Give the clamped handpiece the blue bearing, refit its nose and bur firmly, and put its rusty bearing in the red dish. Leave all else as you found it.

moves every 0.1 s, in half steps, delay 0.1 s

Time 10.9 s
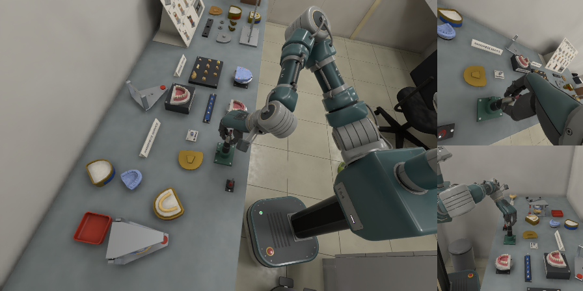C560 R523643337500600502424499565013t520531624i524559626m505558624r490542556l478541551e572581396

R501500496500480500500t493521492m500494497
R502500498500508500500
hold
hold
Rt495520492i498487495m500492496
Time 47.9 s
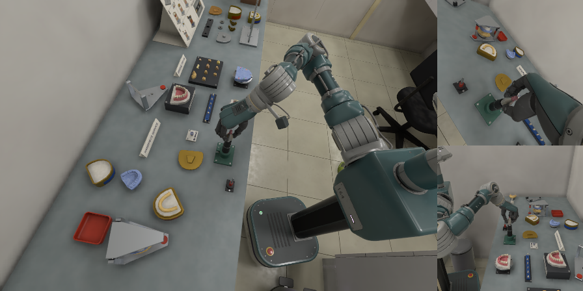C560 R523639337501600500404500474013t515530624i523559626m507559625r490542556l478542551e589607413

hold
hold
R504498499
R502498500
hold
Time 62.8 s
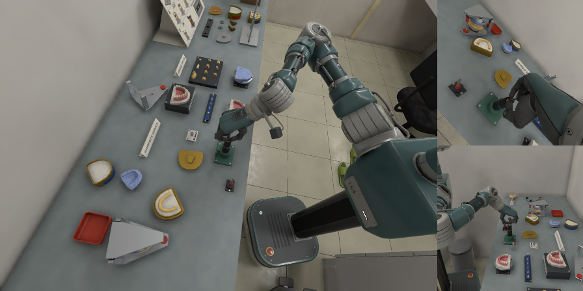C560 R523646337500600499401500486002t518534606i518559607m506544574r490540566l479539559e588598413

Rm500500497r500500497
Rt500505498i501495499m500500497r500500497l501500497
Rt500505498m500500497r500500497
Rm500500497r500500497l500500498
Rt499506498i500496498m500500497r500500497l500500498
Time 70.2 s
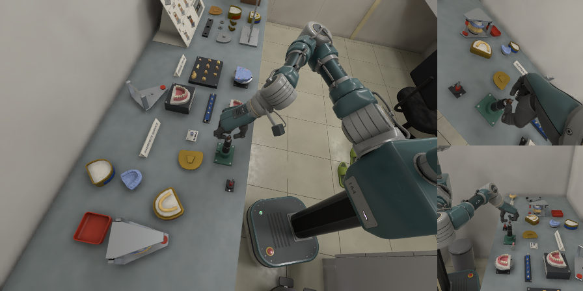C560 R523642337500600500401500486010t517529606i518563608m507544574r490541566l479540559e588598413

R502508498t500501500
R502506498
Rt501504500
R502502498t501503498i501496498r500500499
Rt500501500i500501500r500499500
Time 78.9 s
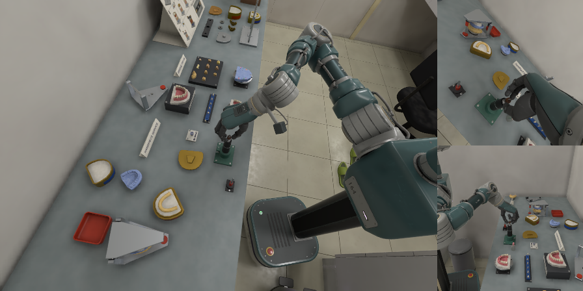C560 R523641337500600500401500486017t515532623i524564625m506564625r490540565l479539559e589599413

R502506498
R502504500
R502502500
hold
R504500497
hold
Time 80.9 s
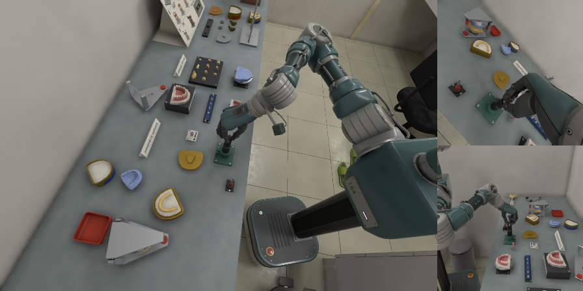C560 R523642337500600500401500486004t515536625i524553626m506556626r490540566l478539559e589599413

R504498497r500500497l501500497
Rt501513495m499490495r500500497
R502496498r500500497l501500498
R502494498t501512496r500500497l500500498
Rr500500497l500500498
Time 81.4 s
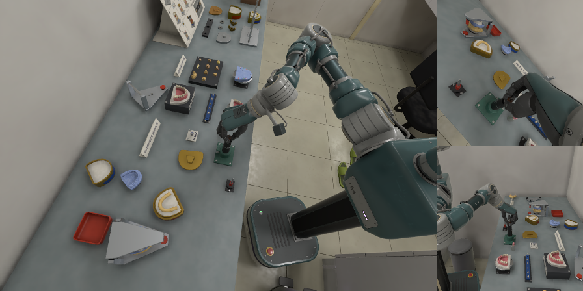C560 R523642337500600500401500485001t515539624i524553625m505556626r490540561l479539555e589599413

Rt501514495i498494498m500489495l500500498
R502492498t502517493i498493497m500488494r500501497l500501498
Rt502519492
Rm500487493l500501499
R504492497r499501499l500501499
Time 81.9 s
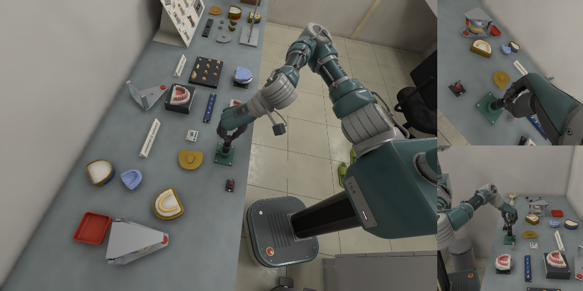C560 R523642337500600500401500485001t515539624i523553625m506556626r490541558l479540552e589599413

hold
hold
Rt501518493r500501499l500501499
R504490497
R504488497
R504488497
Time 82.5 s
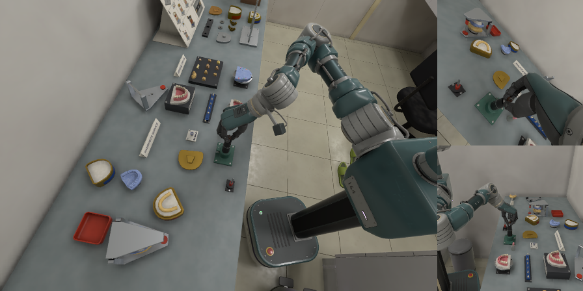C560 R523642337500600500401500486002t515538624i524553625m507557627r490542556l478542551e589599413

R504486497
R504486497
R502490498t502519492i498492497m499490495r500501500
Rm500498499
hold
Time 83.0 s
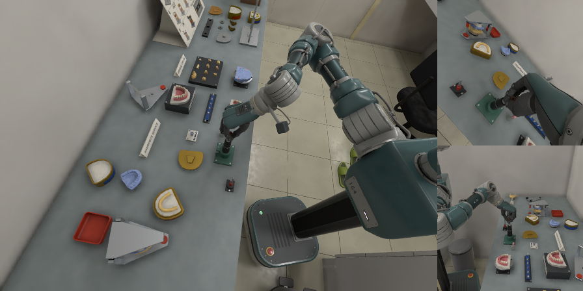C560 R524639337499600499401499485000t516544622i522547623m506545621r490543556l478542551e589599413

hold
Rt501515494i499497499m499498500
Rt501513495m499499500
Rt501511496i500499500m500500501
R498500498t501509497m500502501
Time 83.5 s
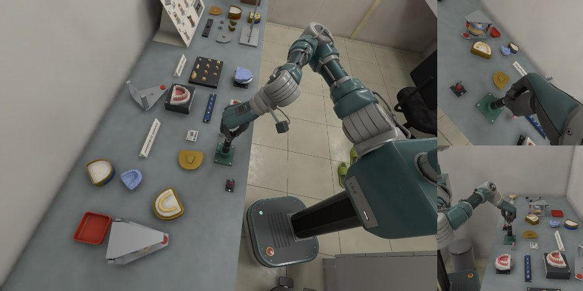C560 R524639337500600499401500485000t515544623i522547623m505545621r490543556l478542551e589599413

R498498500t501508497i501500500
Rt500507497m500502501
R500496498m501501500
R500496498
R500494498t500507498m500500501
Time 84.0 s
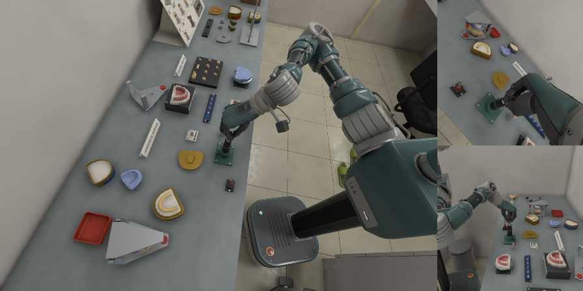C560 R524639337500600499401500486000t516543623i523547623m506547622r490543556l478542551e589599413

R500494498m500500501
R500492498
R500494498
R500494498
R500494498i499499500
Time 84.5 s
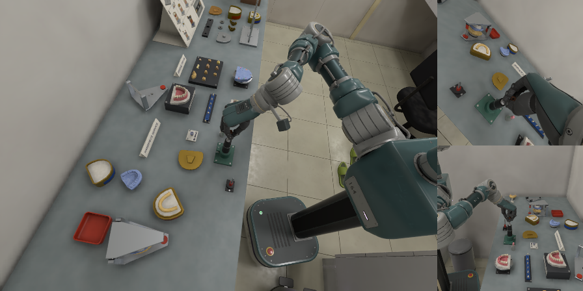C560 R524637337500600499401499485000t515543623i523548624m506546623r490543556l478542551e589598413

R500494500
R502492500t501504499i499499500m500501501r500500501l501500501
R502492500r500499501l501499502
R504490497t501502499r500499501
Rt501501499m500501500r500499502l500499502
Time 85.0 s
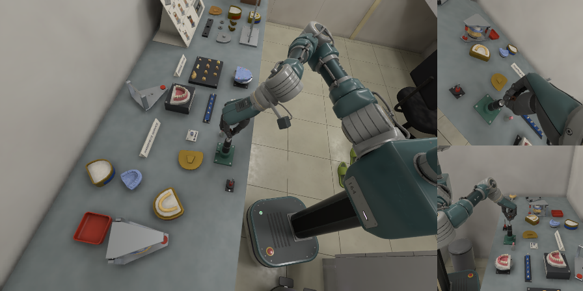C560 R523635337500600499401500486000t515543624i523551625m506548624r490543557l479541552e589598413

hold
Rr500500502
Ri500498500r500500501l501500501
R502498500
R502492498
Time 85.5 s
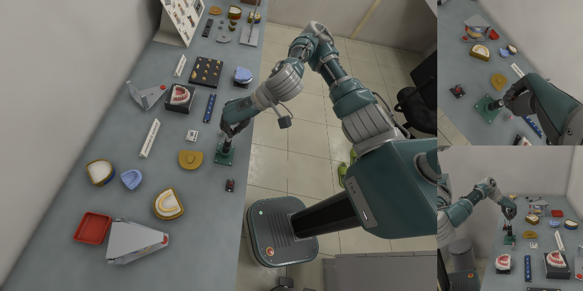C560 R524634337500600500401500486000t515542623i523550625m506548624r490542560l479541554e588598413

R501488496
R494486491500498500500
R485486485500496500500
R473492477500494500500
R466500470500492500500e468474484
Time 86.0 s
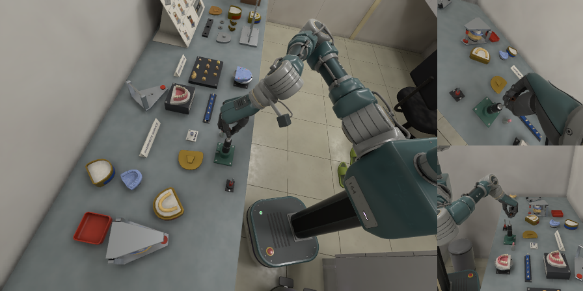C560 R520632334500600499401500483000t515542623i524550626m506548624r490542560l479541554e584595411

R456504461500492500500e459468477
R451502456500490502500e452470470
R446504453500490502500e449472467
R444502453500490502500t500503499
R444504451500490500500t500504499i499498499m500499500
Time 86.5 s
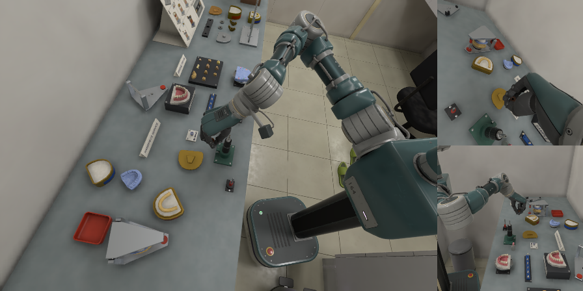C560 R508633325500600500403500475000t515542623i524550626m506548624r490542560l479541554e574587405

R444504451500490500500t500505499i499497499r500500499l500500499
R444504451498490502500t500504499i499498499
R446502451498488502500t500503499
R446502453500488502500t500504499
R444504453500490502500t500503499e457488453
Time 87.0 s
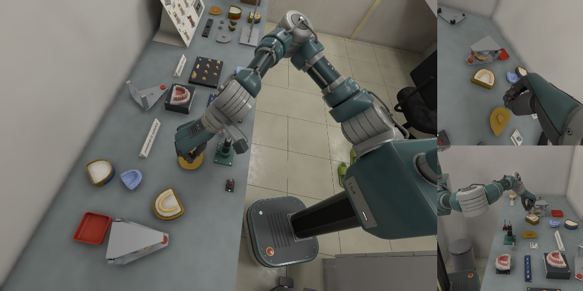C560 R492634312501600500406500465000t515543624i523550625m506548624r490542559l479541553e560583393

R444504451500490500500m500501500l500500501
R446502451498490500500m500499500
R444504453498490502500m501500500
R445504453500490502500r500500501
R446502451500490502500
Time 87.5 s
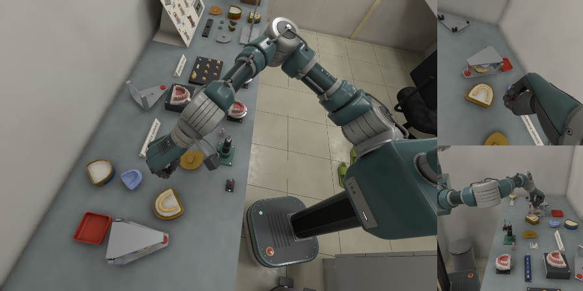C560 R477636300501600499410500456000t515543624i523550625m506548624r490542559l478541554e548582380

R446502451500490502500m499499500e465508441
R444504453500488502500e469508441
R444504453500488500500
R444502451498490500500t500504499
R446504451498490502500t500505498i499497499m500499499r500500499l501500499
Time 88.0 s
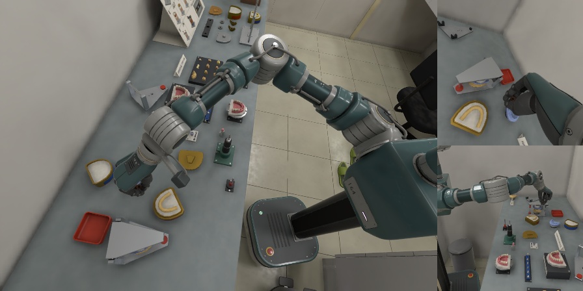C560 R461637287501600500415501447000t515543624i523550625m506548624r490542560l478541554e539584363

R446504453500490502500t500506498i499496499r500500498
R449502455500490502500t501507498m500498499l500501498
R456502459500492502500t501508498i499495498r499501498
R463502466500492502500t501508497l500501498
R473500477t500507498i499496498
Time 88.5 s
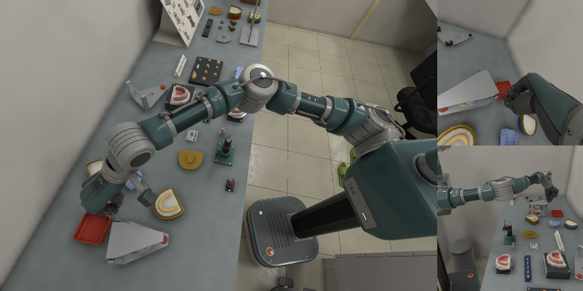C560 R447639276501600500420500440000t515544624i524550626m506548624r490542557l478541552e532590343

R483500483500496502500
R492500487t500506498m500498499
R494500491t500503499i499497499m501500500l500499501
R497498494t500502499r500499502l501499502
R499498494t500502499i499497499r500499503l501499503
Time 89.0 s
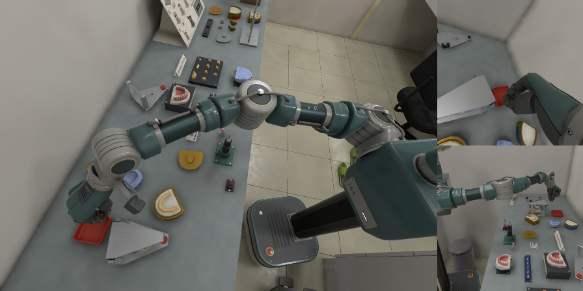C560 R442639272500600500421500438000t516544624i524551626m506549625r489543557l478541552e531593332

R501498496500498500500l501499503
R501500496r500499502
R499500496
hold
hold
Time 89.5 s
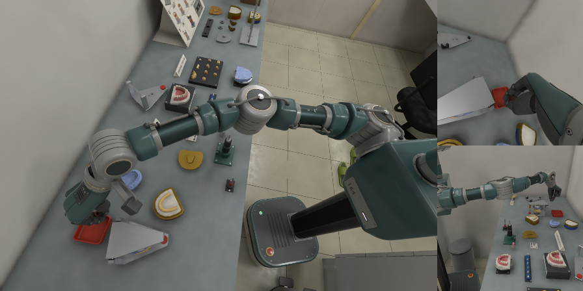C560 R441639271500600500422500437000t516543624i524551626m507549625r490541561l479540555e531594329

hold
hold
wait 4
B503500500
B512500499
R504500499 B523500499
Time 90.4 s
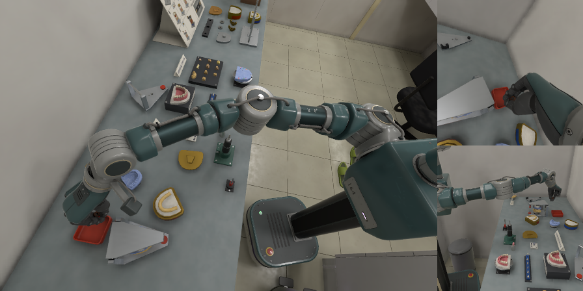C560 R441639271500600500422500437000t516543624i524551626m507549625r490541561l479540555e530594329

B532500500
B533500500
B526500500
B513500500
hold
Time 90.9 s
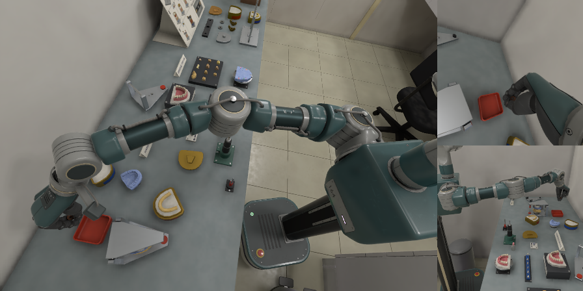C560 R425640269501600500422501437000t516543624i524551626m507549625r490541561l479540555e516594326

hold
hold
hold
hold
hold
